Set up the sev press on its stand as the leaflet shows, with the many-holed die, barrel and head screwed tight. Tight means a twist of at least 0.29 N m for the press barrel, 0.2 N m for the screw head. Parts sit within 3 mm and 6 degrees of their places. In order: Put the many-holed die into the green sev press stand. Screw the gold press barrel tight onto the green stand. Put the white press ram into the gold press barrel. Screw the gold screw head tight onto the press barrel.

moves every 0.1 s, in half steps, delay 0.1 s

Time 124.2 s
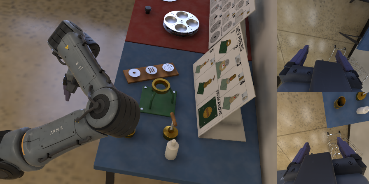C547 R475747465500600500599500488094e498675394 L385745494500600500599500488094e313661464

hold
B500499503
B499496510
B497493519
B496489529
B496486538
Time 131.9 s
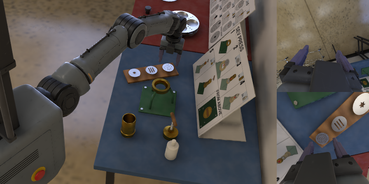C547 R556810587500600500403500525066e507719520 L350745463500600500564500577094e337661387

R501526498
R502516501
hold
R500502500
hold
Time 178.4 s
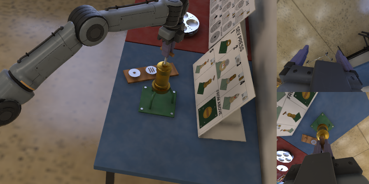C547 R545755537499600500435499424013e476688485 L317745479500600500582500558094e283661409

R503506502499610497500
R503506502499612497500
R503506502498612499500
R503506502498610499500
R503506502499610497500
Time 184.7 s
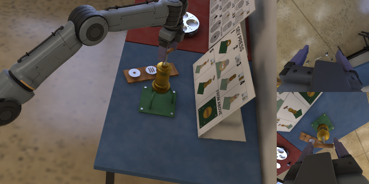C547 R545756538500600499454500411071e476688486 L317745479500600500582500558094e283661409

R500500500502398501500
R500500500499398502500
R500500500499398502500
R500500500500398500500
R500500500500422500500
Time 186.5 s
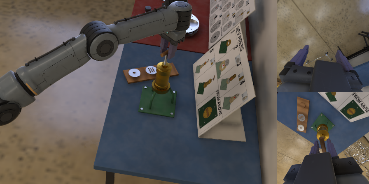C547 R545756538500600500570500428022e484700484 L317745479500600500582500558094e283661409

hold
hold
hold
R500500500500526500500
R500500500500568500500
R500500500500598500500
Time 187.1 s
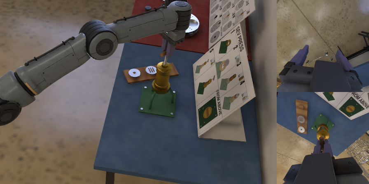C547 R545756538500600500558500419013e483700484 L317745479500600500582500558094e283661409

R500500500500608500500
R499500502500608500500
R499500502500608500500
R501500503500608500500
R499500504500608500500
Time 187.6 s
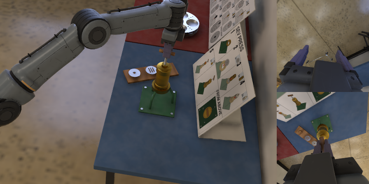C547 R545756537500600500461500408013e478691485 L317745479500600500582500558094e283661409

R499500504500608500500
R501500506501608498500
R501500506501608498500
R501500506501608498500
R503500507501606498500
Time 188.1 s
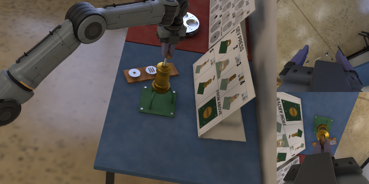C547 R545756537499600500401499486013e474685485 L317745479500600500582500558094e283661409

R503500507499608497500
R503500507499608497500
R505500508501608498500
R506500506501608498500
R506500506501608498500
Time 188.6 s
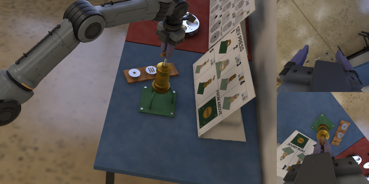C547 R544756537500600499436500577013e473684484 L316745479500600500582500558094e283661409

R506500506501608498500
R507500504499608497500
R507500504499608497500
R507500504499608497500
R508500503499608497500
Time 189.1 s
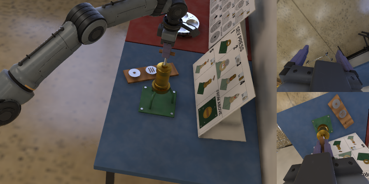C547 R544756537499600500533501594013e475687486 L316745479500600500582500558094e283661409

R506500502499608497500
R506500502499608497500
R506500502499608497500
R506500499499596497500
R506500499499572497500
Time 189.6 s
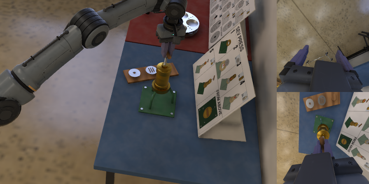C547 R544757538499600500598501522013e476695491 L316745479500600500582500558094e283661409

R503500499498550499500
R503500499498534499500
R503500499498522499500
hold
hold
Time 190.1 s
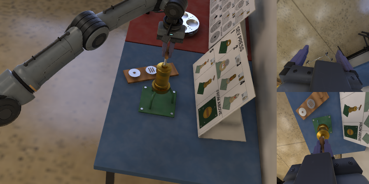C547 R544757538500600500599500488013e476699494 L317745479500600500582500558094e283661409

R503500499500506500537
hold
hold
hold
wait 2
R500500500
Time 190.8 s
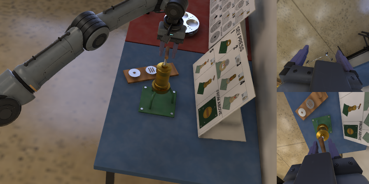C547 R545757538500600500599500486036e476700494 L317745479500600500582500558094e283661409

hold
R500496500
R500476500
R496452499
R472438499
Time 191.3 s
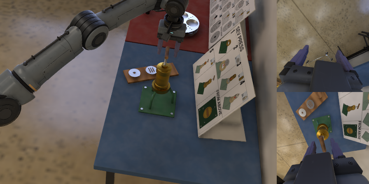C547 R545753538500600500599500485050e476699494 L317745479500600500582500558094e283661409

R446438498
R429456499e472424470
R423478497e483424449
R436490496e493440445
R456494498e497460457
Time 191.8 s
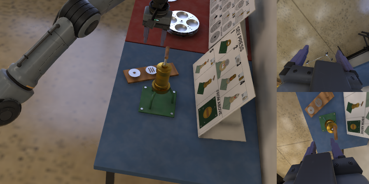C547 R529741537500600500599500485050e470682487 L317745479500600500582500558094e283661409

R477498499
R493500500500498500500
hold
hold
hold
hold
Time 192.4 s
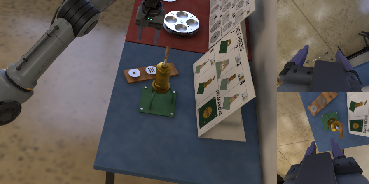C547 R525741537500600500599500486050e470677481 L317745479500600500582500558094e283661409

R500502500
hold
hold
hold
hold
hold
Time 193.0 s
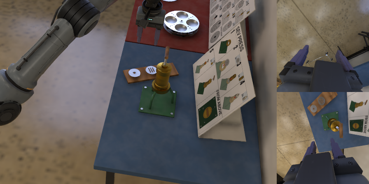C547 R525741537500600500599500486050e470677481 L317745479500600500582500558094e283661409

hold
hold
hold
hold
hold
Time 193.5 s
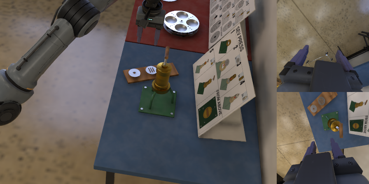C547 R525741537500600500599500486050e470677481 L317745479500600500582500558094e283661409

done
